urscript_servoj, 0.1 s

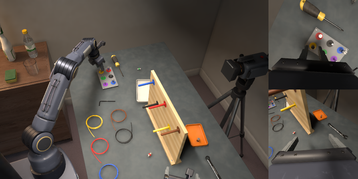R joints 1 26 -10 90 45 48 84, 590 -175 155, 46 64 -62, 81 -58 0, 110. L joints 26 41 -41 55 25 62 143, 477 659 59, 23 11 -97, 41 -91 0, 34. Torso joints 465. Base. Camera 244 -472 1123, 26 61 -75, 93 -37 2
servoj([0.0228, 0.4600, -0.1716, 1.5638, 0.7917, 0.8292, 1.4737]) # right
rq_move(1) # right
servoj([0.4566, 0.7240, -0.7225, 0.9578, 0.4311, 1.0823, 2.4995]) # left
rq_move(176) # left
set_torso([0.465])
set_base([0.000, 0.000, 0.0000])

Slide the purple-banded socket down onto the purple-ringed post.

servoj([0.0226, 0.4611, -0.1718, 1.5625, 0.7914, 0.8292, 1.4744]) # right
servoj([0.4339, 0.7710, -0.7531, 0.8254, 0.4252, 1.1643, 2.6499]) # left
